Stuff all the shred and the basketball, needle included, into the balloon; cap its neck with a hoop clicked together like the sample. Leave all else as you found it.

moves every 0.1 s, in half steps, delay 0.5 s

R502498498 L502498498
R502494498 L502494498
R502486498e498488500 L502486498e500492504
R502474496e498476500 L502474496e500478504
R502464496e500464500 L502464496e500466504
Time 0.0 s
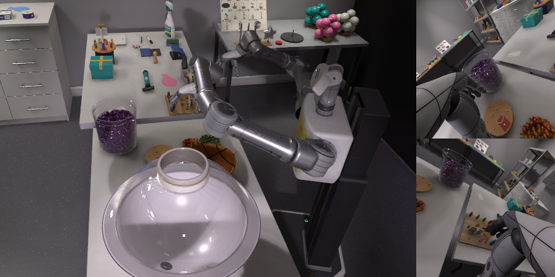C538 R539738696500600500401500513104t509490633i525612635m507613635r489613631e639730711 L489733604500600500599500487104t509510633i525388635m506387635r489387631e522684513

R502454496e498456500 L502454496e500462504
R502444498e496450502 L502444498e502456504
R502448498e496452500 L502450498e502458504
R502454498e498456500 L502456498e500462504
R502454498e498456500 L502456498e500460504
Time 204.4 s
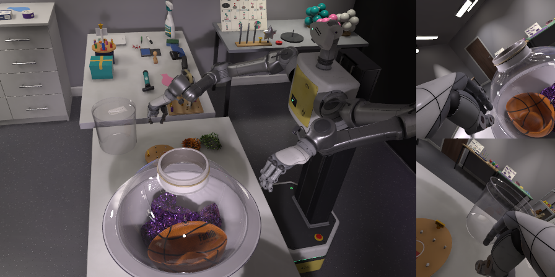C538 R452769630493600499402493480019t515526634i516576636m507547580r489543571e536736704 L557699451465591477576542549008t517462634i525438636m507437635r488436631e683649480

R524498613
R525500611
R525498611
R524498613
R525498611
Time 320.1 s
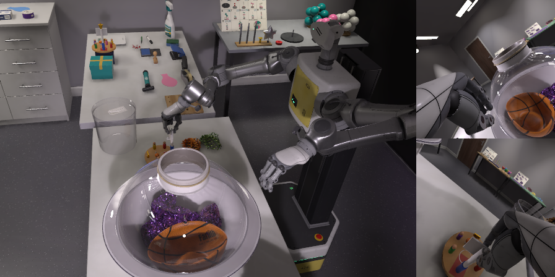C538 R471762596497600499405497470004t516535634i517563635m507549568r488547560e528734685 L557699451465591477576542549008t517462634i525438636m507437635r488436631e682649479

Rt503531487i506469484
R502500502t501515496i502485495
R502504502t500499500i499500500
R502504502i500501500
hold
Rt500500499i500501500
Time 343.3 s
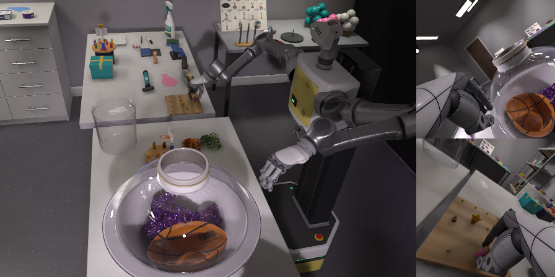C538 R497789714496600500400496504008t516534634i516568636m507547580r489543571e598718760 L557699451465591477576542549008t517462634i525438636m507437635r488436631e682649479

Rt503524491i504480491r500500497
Rt503527490i504477490m500500496r500500497
Rt503526490m500500497r500500497
Rt503525491m500500497r500500497
Rt503524491i500477489m500500497r500500497
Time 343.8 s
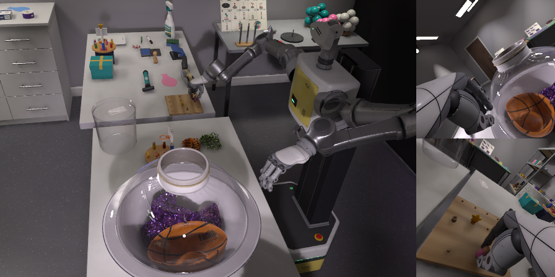C538 R497789714496600500400496504004t516534634i517563636m507547580r489543571e598718760 L557699451465591477576542549008t517462634i525438636m507437635r488436631e682649479

Rt503524491m500500497r500500497
Rt504524491m500500497r500501497
R502490500
R502474500t504525491m500500497r500501498
R500446498t504525491i504477490m500500497r500501498
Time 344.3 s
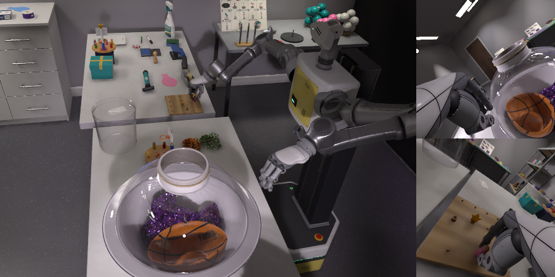C538 R497789715496600500400496504001t516537634i522562636m507547575r489543566e598718760 L557699451465591477576542549008t517462634i525438636m507437635r488436631e682649479

R499414494500498500500t504525491
R492410471500492500500t504525490m500501498r500501499
R479432438500482500500
R467460413500476500500t504525490m500501499r499501499
R462482400500472500500
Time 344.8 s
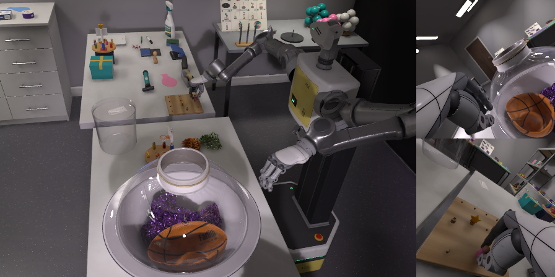C538 R497786714496600500400496504002t516536634i518562635m507547570r489544562e597713761 L557699451465591477576542549008t517462634i525438636m507437635r488436631e682649479

R463496396500470500500t504524491
R463498396498470500500t504524491
R463496396498472500500t503524491
R463496394500472500500t503524491
R463498394500470502500t503524491
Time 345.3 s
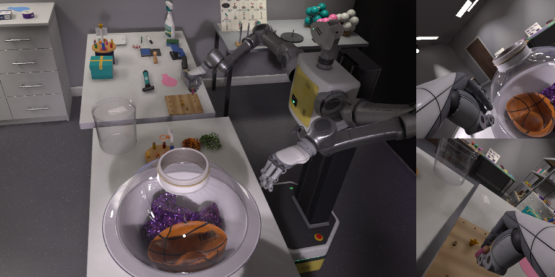C538 R492769700496600500401496491002t516537634i517562635m507548568r489546561e586710758 L557699451465591477576542549008t517462634i525438636m507437635r488436631e682649479

R463498396498470502500t503524491
R463498398498472502500t503524491
R463498398498472502500t503524491
R463498396498470500500t503524491
R461496396500470500500t503524491
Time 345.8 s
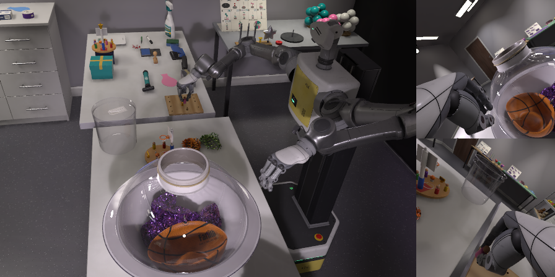C538 R481769673497600499406497465002t516537634i517562635m507549568r488546560e566723745 L557699451465591477576542549008t517462634i525438636m507437635r488436631e683649479

R463496396500472502500t503524491
R463498398498472502500t503524491
R463498398498472502500t503524491
R463498398498472502500t503524491
R461500398498472502500t503524491
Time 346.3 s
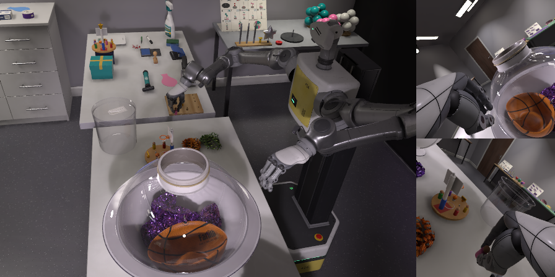C538 R471769645498600498419497441002t516537634i517562635m507549568r488546560e547729727 L557699451465591477576542549008t517462634i525438636m507437635r488436631e683649479

R460502400498472502500t503524491
R464514407498474502500t503524491
R469536419500478502500t503524491
R477558442500484502500t503524491
R489570469498492502500t503524491e498522450
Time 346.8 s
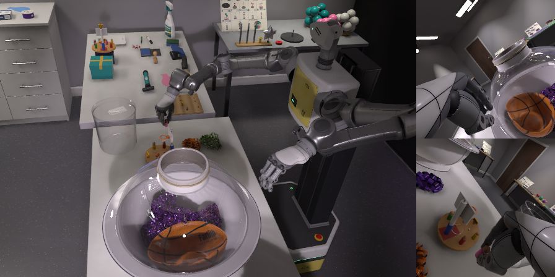C538 R460769617498600497438497422002t516537634i517562635m507549568r488546560e532729703 L557699451465591477576542549008t517462634i525438636m507437635r488436631e683649480

R495564492498498502500t503524491
R500546504t503524491
R502526504t503524491
Rt503524491
Rt503524491
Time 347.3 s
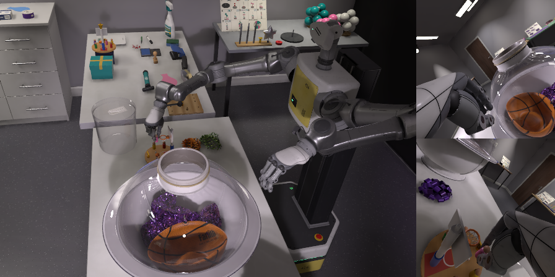C538 R452778596499600497455497411002t516537634i517562635m507549568r488546560e526730681 L557699451465591477576542549008t517462634i525438636m507437635r488436631e683649480

Rt503524491
Rt503524490
Rt503524490
Rt503524491
R502498504t503524491
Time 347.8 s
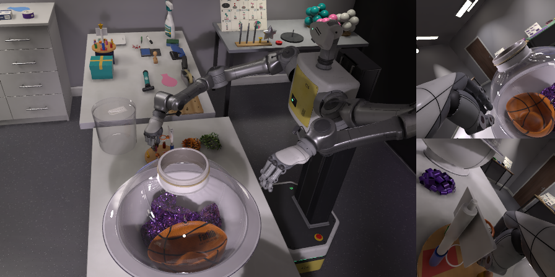C538 R451786595498600496455496411002t516537634i517562635m507549568r488546560e527733679 L557699451465591477576542549008t517462634i525438636m507437635r488436631e683649480

Rt503524491
R502498504t503524491
Rt503524491
Rt503524491
R502498502500498500500t503525491
R502498502500488500500t503525491
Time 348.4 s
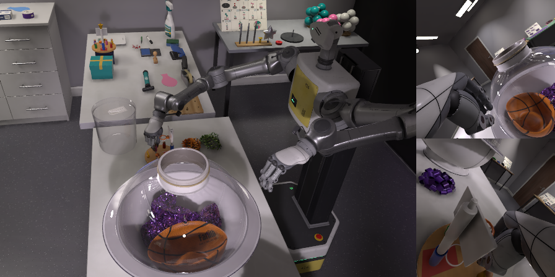C538 R451787595498600496455496411002t516537634i517562635m507549568r488546560e527733680 L557699451465591477576542549008t517462634i525438636m507437635r488436631e683649480

R502498500500480500500t503525491
R502498500498484500500t503525490
Rt503525490
Rt503525490
Rt503524490
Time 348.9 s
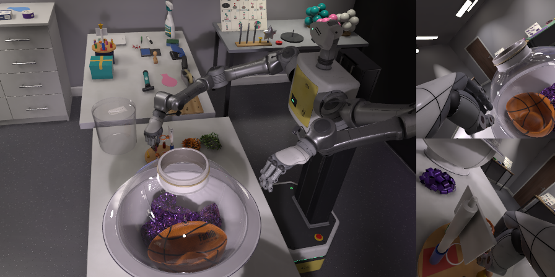C538 R451787596498600497458496409002t516537634i517562635m507549568r488546560e526733679 L557699451465591477576542549008t517462634i525438636m507437635r488436631e683649480

Rt503524490
R500502504500500498500t503524491
R500508504500500496500t503524491
R500510502t503524491
R502508502t503524491
